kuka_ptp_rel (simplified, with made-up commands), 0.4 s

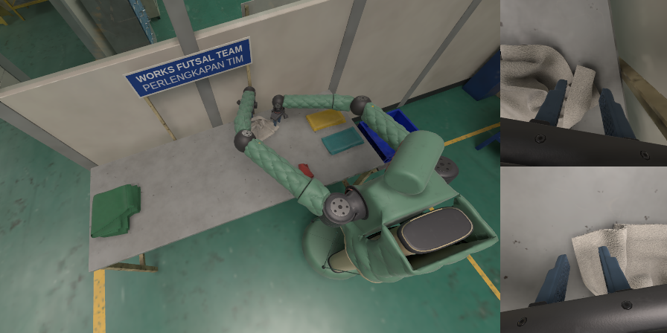R joints 80 4 -90 65 84 -84 29, 886 183 856, -3 5 -100, -52 86 6, 38. L joints 95 31 -115 59 105 -73 -94, 1017 332 886, 0 0 -100, 88 -48 0, 42. Torso joints 660. Base. Camera -75 601 2160, 46 -7 -88, -33 -94 -9

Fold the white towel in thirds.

R: PTP_REL {A1 -1.00, A2 -0.25, A3 -0.45, A4 -0.46, A5 -1.31, A6 1.04, A7 0.44}
L: PTP_REL {A1 -2.88, A2 -0.83, A3 0.93, A4 -1.87, A5 -1.15, A6 1.11, A7 -3.68}
